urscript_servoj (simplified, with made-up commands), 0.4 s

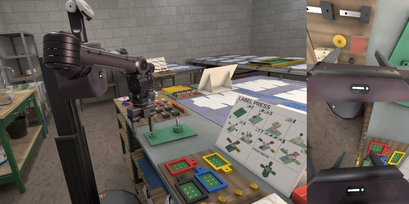R joints 127 69 -136 130 -74 2 -159, 353 -290 211, 0 0 -100, 82 57 0, 70. L joints 87 75 -109 116 -70 -10 -31, 368 331 120, 0 0 -100, 34 -94 0, 110. Torso joints 813. Base. Camera 429 -1051 575, -3 96 -29, 100 0 -9
right: servoj([2.2130, 1.2119, -2.3691, 2.2665, -1.2923, 0.0420, -2.7802])
right: rq_move(93)
left: servoj([1.5122, 1.3149, -1.9000, 2.0303, -1.2230, -0.1808, -0.5379])
left: rq_move(0)
set_torso([0.813])
set_base([0.000, 0.000, 0.0000])

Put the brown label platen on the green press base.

left: servoj([1.4860, 1.2847, -1.9545, 1.9982, -1.1481, -0.2170, -0.5512])
left: rq_move(79)
set_base([0.000, 0.000, 0.0001])
